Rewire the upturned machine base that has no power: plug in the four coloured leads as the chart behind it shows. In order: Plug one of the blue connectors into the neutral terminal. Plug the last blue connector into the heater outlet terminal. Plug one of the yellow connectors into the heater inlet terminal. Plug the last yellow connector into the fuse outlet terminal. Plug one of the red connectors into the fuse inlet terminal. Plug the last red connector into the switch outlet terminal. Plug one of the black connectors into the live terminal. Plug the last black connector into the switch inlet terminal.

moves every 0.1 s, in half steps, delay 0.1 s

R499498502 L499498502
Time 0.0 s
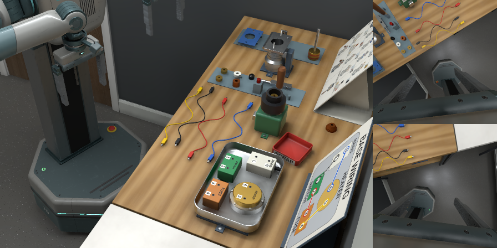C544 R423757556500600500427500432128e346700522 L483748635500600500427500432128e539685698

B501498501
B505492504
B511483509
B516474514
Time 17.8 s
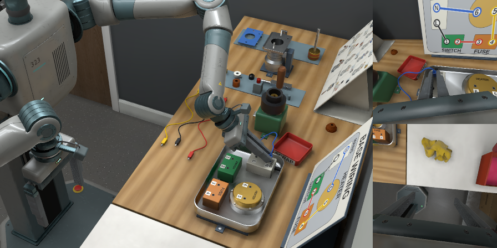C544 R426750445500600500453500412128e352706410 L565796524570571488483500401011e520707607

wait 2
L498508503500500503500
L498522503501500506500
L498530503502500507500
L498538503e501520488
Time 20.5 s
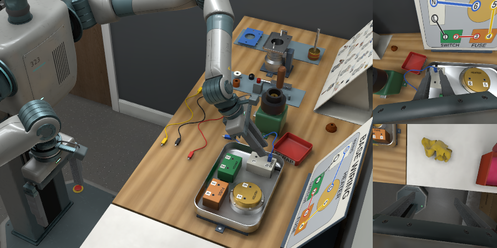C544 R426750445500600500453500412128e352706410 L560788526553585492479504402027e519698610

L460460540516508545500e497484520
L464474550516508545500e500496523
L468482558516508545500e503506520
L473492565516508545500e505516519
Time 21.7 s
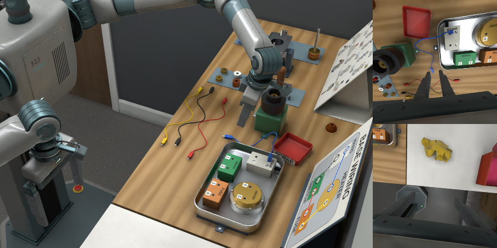C544 R426750445500600500453500412128e352706410 L545784554477596516459506409027e521705616

L481558528516508545500
L484564521517508543500
L485564516516508542500
L489552511513508535500
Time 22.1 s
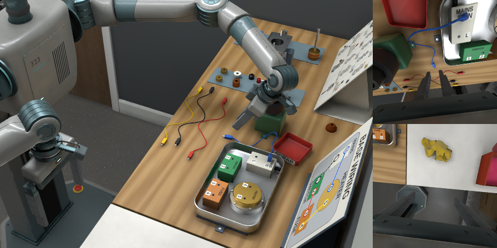C544 R426750445500600500453500412128e352706410 L542793558457587525454503411027e521715607

L491536508509506527500
L494520505
hold
L496502505
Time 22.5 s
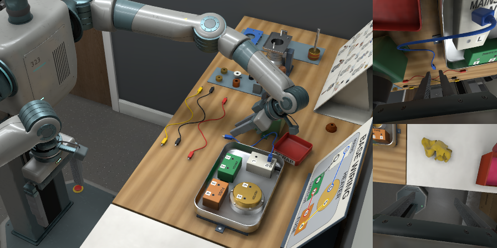C544 R426750445500600500453500412128e352706410 L541800558443576532451500413027e519728594

hold
L498500503
hold
hold
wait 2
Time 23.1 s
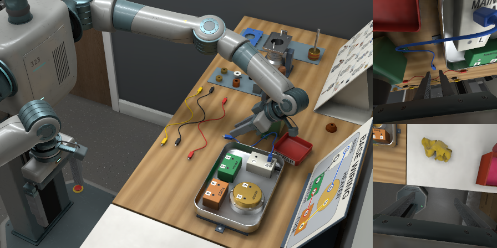C544 R426750445500600500453500412128e352706410 L541801559443576533450500413027e519728593

L498498506
hold
hold
hold
L484522511498498499500e504502511
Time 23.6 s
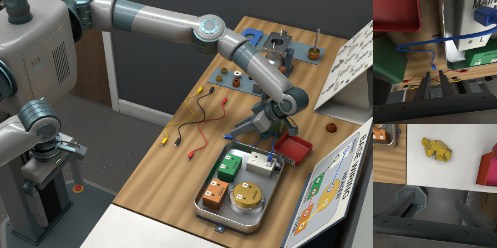C544 R426750445500600500453500412128e352706410 L541801559443576532451500413027e519728594

L472542516498496496500
L467554520496494495500
L472548516495494494500
L481532511496494495500
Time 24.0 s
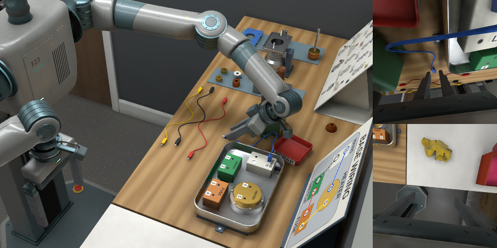C544 R426750445500600500453500412128e352706410 L537807561444577531452500412027e520728599

hold
hold
hold
L498500503498500499500
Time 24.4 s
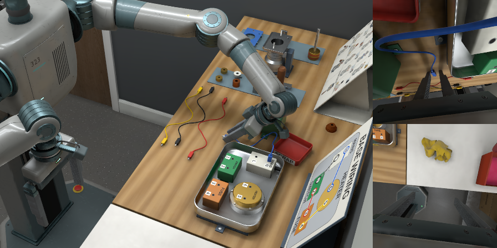C544 R426750445500600500453500412128e352706410 L536810561445578529454500411027e521729604

L498500503498500499473
hold
hold
hold
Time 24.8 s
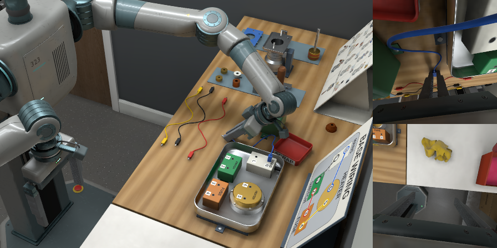C544 R426750445500600500453500412128e352706410 L536810562445579528454500411011e521728605

L500498503
L500496503
L499486502496502495500
L498468499490504487500
L498446493480508477500
L501424483472510471500
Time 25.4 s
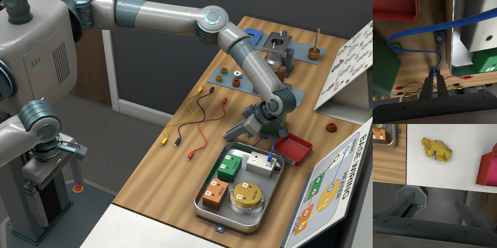C544 R426750445500600500453500412128e352706410 L536809561447580528453500412011e521726607

L502416468467510467500e502414570
L505418454468510466500e496422555
L507428442468510466500
L510440432467512464500
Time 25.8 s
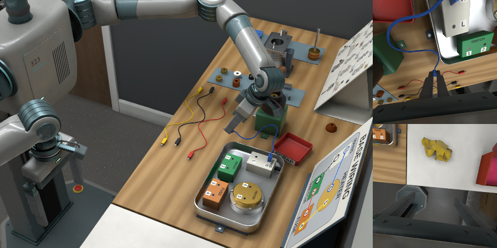C544 R426750446500600500453500412128e352706410 L536797557465592516448495415011e522712619

L512450426467512464500
L514460423467512464500
L513466421467512464500
L512474419467512464500e496480505
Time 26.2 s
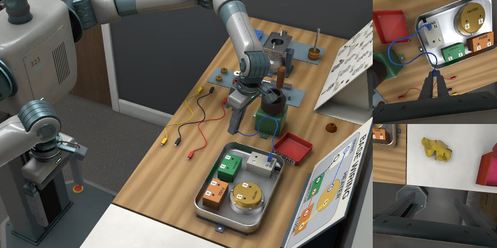C544 R426750445500600500453500412128e352706410 L539787543487599498440491421011e521704625

L512478419465512463500
L512484419466510462500
L512486419466510462500
L512490419468512463500
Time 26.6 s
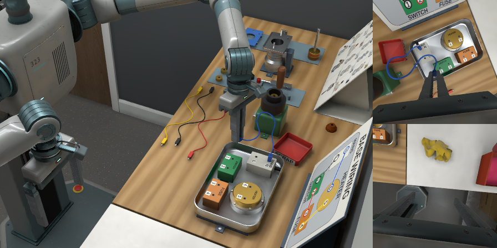C544 R426750445500600500453500412128e352706410 L541784531505598482433490426011e520702625

L514494420467512464500
L514498420467512464500
L514502420465512463500
L514508423465512463500
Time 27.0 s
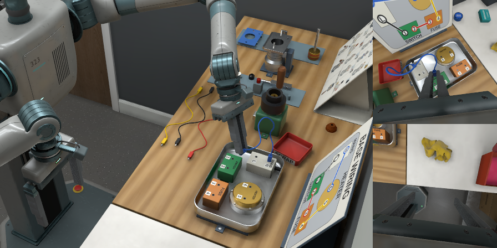C544 R426750445500600500453500412128e352706410 L543783517524590464427492432011e521704625

L514516425465512463500e508556483
L517526432465512463500
L514530445470512467500
L510530465475510471500
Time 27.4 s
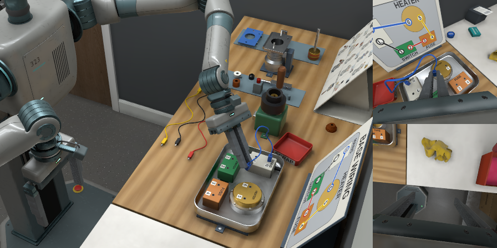C544 R426750445500600500453500412128e352706410 L546786504538575446421496439011e522712623

L506520482483506479500
L502510494
L501502498494502495500
hold
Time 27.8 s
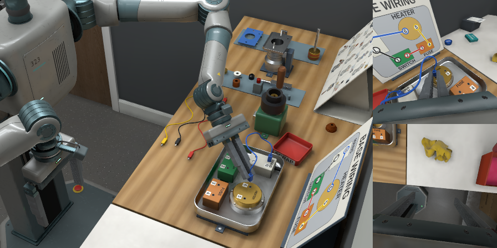C544 R426750445500600500453500412128e352706410 L547790499545563436418500443011e522723624

L500500503498500499500
hold
hold
hold
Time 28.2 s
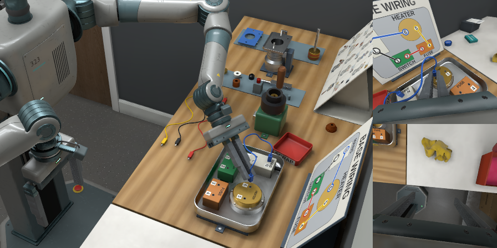C544 R426750445500600500453500412128e352706410 L548790499545562435418500443011e522724624

hold
L499508502
L500516500
L500522500
L500522500
L500522503
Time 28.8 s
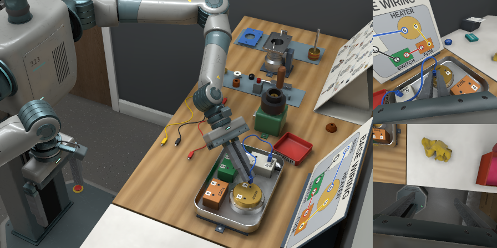C544 R426750445500600500453500412128e352706410 L548793499545562435418500443011e522726624

L498524503502500501500
L499528504503500502500e500508487
L499538504506500505500e500504480
L496542505
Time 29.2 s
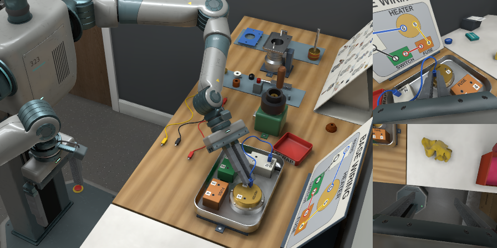C544 R425750445500600500453500412128e352706410 L548795499545561435418500443011e522729623

L496544505508500506500
L496540505
hold
L496524505506500505500
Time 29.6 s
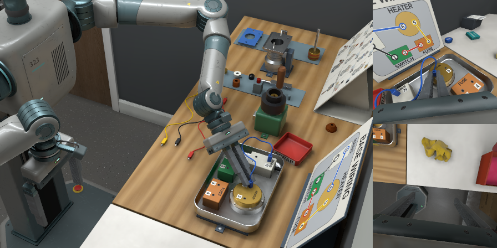C544 R425750446500600500453500412128e352706410 L548797498545561435418500443011e522729623

L496512505505500504500
L496502505503500502500
L496494505502500501500
hold
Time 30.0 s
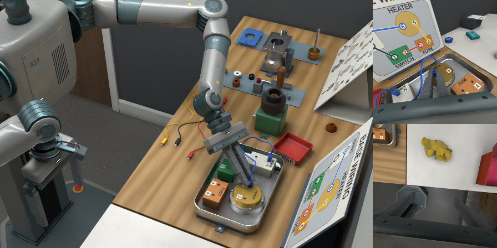C544 R426750445500600500453500412128e352706410 L548797498545561435418500443011e522729623

L498492503
L498492503500500500500
hold
hold
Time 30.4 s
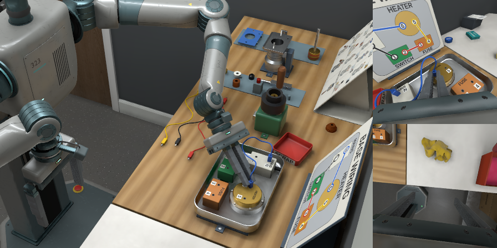C544 R426750445500600500453500412128e352706410 L548797498545562436418500443011e522729623

hold
L498492503500500500516
hold
hold
hold
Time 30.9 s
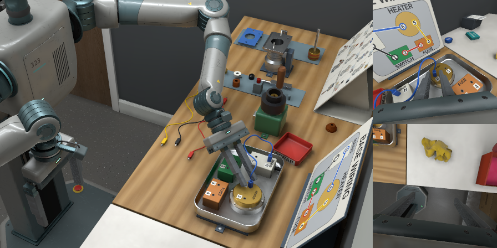C544 R425750445500600500453500412128e352706410 L548796499545562436418500443027e522728623

L495494509506502499500
L487484523514508501500
L475470546526512502500e499406504
L465462572538516504500e496382512
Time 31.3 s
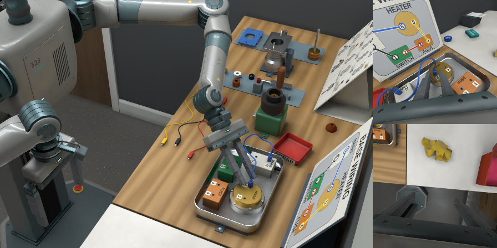C544 R426750445500600500453500412128e352706410 L547795500544565438417502444027e522726623

L457462595543518503500e490374520
L455468611546520505500
L456478620546520505500
L459484622548522507500
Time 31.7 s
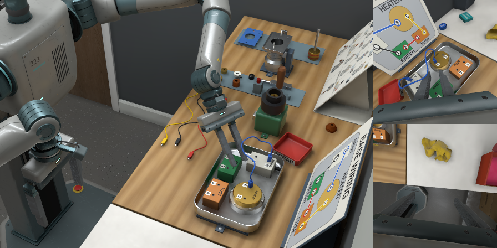C544 R426750445500600500453500412128e352706410 L540789515537579450412513455027e521707627

L458490624549522505500
L459494625549520505500
L458498624549520505500e481442521
L459502625549520505500e486466525
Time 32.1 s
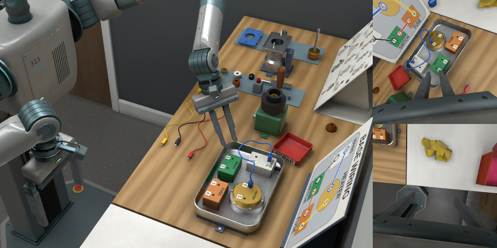C544 R426750445500600500453500412128e352706410 L534787535530590469407521471027e518694633

L459504625549520505500e492486527
L461506626549520505500e495496526
L461506626548520507500
L462508628546520505500e497506520
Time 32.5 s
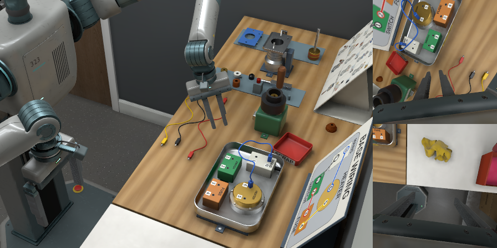C544 R426750445500600500453500412128e352706410 L527788555525596491404524488027e516690638

L464510626548520504500e499508517
L462512625548520504500e501514511
L464512626549520505500e505524514
L464514626549520505500e505526509
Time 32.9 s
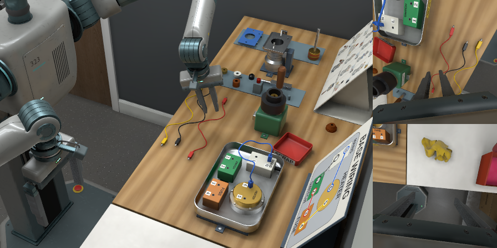C544 R426750445500600500453500412128e352706410 L521790575523596513403523505027e515690643

L465516624549520505500e509536512
L466518623548520504500e509540512
L466520623548520504500
L469524622548520504500
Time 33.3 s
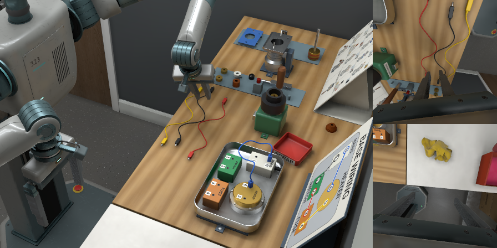C544 R426750445500600500453500412128e352706410 L516793595524590536404516522027e516695646

L472528615548522504500
L476532603548520504500
L483532578542518504500
L490530553533514503500
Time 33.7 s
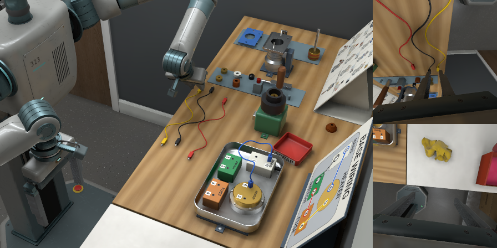C544 R426750445500600500453500412128e352706410 L511798615528577558408505538027e518702643

L497522530522510501500
L498512516
L498506509504502501500
hold
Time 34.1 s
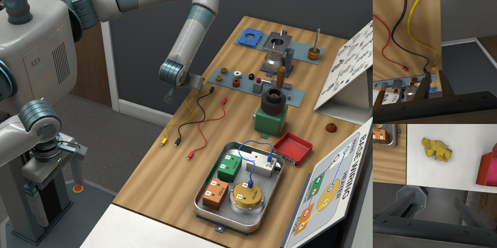C544 R426750445500600500453500412128e352706410 L511801619530571564409500542027e520705639

L499500502
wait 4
L500500500
hold
hold
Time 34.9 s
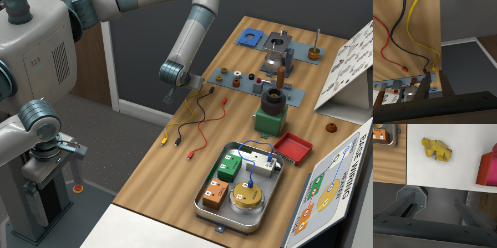C544 R426750445500600500453500412128e352706410 L511802619530571564409500542027e520705639

hold
hold
L508516516501500498500
L518534529
L520548536
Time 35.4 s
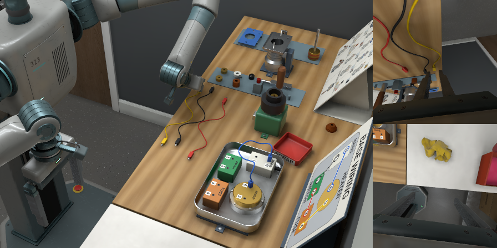C544 R426750445500600500453500412128e352706410 L511803620530571564409500542027e520705639

L518544532500498500500
L509530522
L504514511
hold
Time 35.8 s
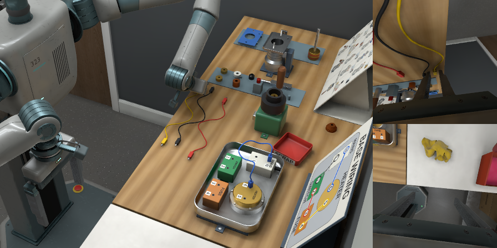C544 R426750446500600500453500412128e352706410 L514810624529570565409500541027e520710643

L499500502
hold
L498500503500500500473
hold
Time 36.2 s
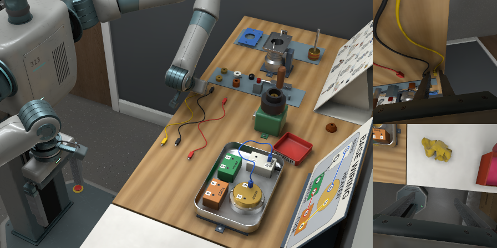C544 R426750445500600500453500412128e352706410 L514810624529570565409500541027e520711643

hold
L499498502
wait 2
L498486499497494498500
L499470494491486495500
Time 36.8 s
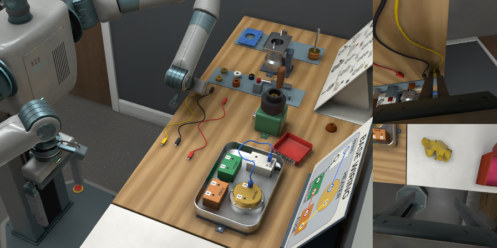C544 R426750445500600500453500412128e352706410 L514810625529570565409500541011e520711643

L495448476486476492500e492462514
L490430454481470488500e492450497
L483422427481468485500
L476424401481470485500
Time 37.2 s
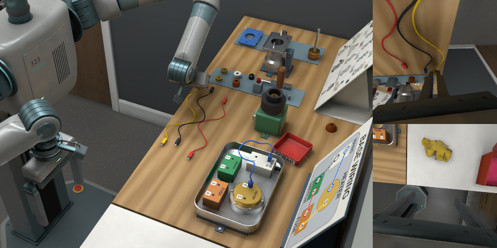C544 R426750446500600500453500412128e352706410 L514802620525574562405507529011e518706645

L472434382479470484500
L468444372479472484500
L464452369478472483500e500464399
L464458366476474482500e496466396
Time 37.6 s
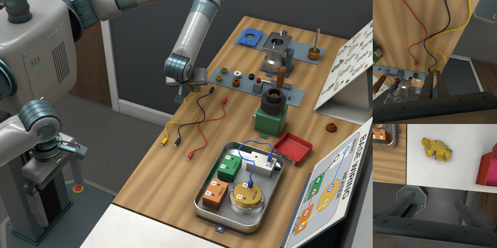C544 R426750445500600500453500412128e352706410 L509791600522579557402519511011e519698635

L464462366475474483500e493468401
L464466366473476482500e490474404
L463472368472476484500e486476403
L461476367471478482500
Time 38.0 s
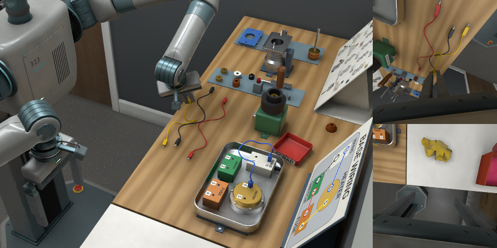C544 R426750445500600500453500412128e352706410 L504785578522584549405529493011e518692618

L462476365471478482500
L462478365471480482500
L462478365471480482500
L464480366468482483500
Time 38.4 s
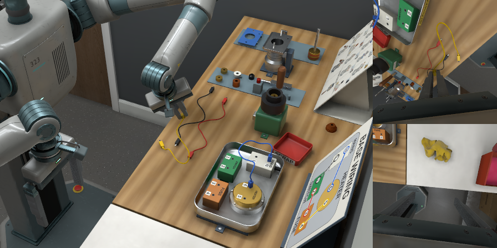C544 R426750445500600500453500412128e352706410 L497781555526589539410536476011e515689602

L464482366468482483500e469486413
L467482366468482483500e464486412
L471482364468482483500e461488412
L476482363467482484500e461494417
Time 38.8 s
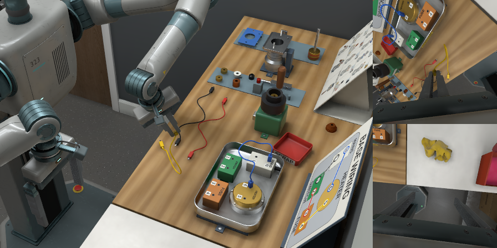C544 R426750445500600500453500412128e352706410 L492778532531591526417539460011e510686586

L482484363467482484500e460496421
L486486363467484484500
L498486365467484484500
L512488366465484483500
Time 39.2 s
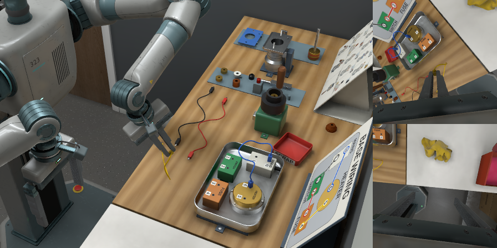C544 R426750445500600500453500412128e352706410 L489775509537592513426538445011e503685572

L538492375464484485500
L567498393464484485500e489520471
L598506424465484486500
L622510463465486486500
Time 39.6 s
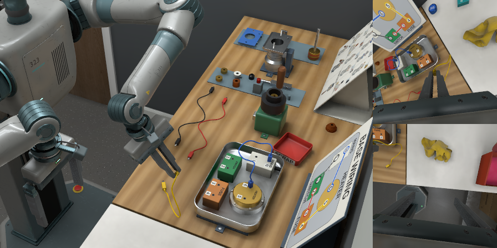C544 R426750445500600500453500412128e352706410 L495775488544590499435532431011e498687563

L638518495465486486500
L643522514464486485500e555534570
L643530521465484486500e552538570
L638538520465484486500e548548565
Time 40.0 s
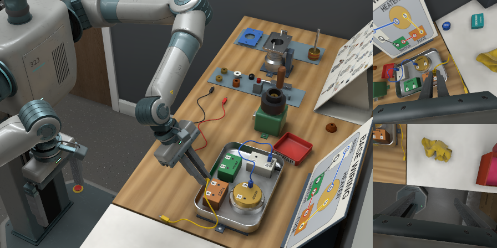C544 R426750445500600500453500412128e352706410 L517778486552584486444522420011e504691570

L623546517465484486500e543558556
L603552511465484486500e536566542
L572548508467484487500
L545540504472486491500
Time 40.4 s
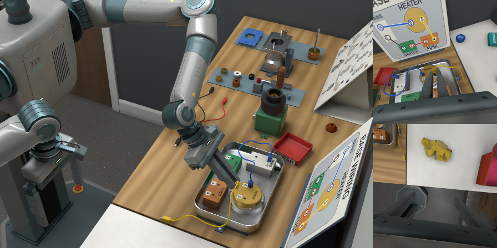C544 R426750445500600500453500412128e352706410 L537786488560577476453509412011e511699580

L522524501478490493500
L509512502
L503504502
L500500503498500499500
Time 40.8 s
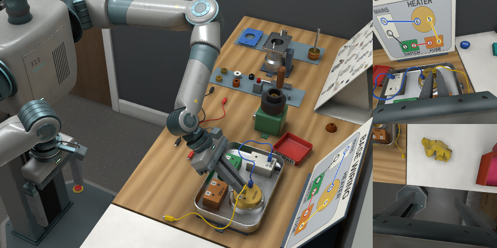C544 R426750445500600500453500412128e352706410 L542790488564571471458500409011e514707584

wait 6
L499498504
hold
hold
L500506503
L502512501
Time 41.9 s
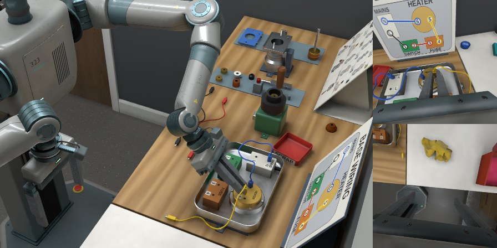C544 R426750445500600500453500412128e352706410 L542790488564571471458500409011e514707584

L502520501
L502520501
L500522503
L500522503e499516492
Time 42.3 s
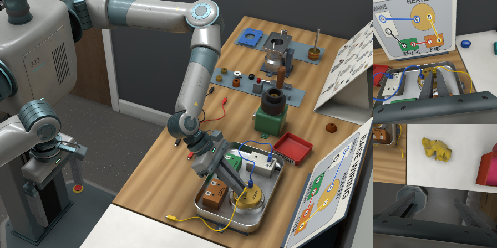C544 R426750445500600500453500412128e352706410 L542793488564571471458500409011e514710583

L500528503500500503500e499518492
L499538504502500507500e499520492
L499542504
L499544504504500508500
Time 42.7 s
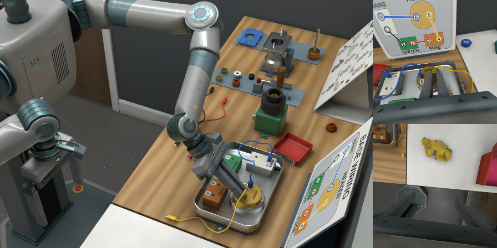C544 R425750446500600500453500412128e352706410 L542795488564570470458500409011e514711583

hold
hold
L499524504
L499510504502500504500
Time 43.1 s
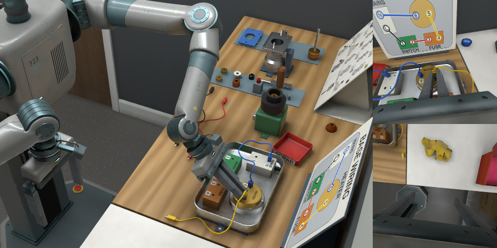C544 R425750446500600500453500412128e352706410 L542796488565570470458500409011e514712582

L499502504
L499496504502500501500
L500494503
hold
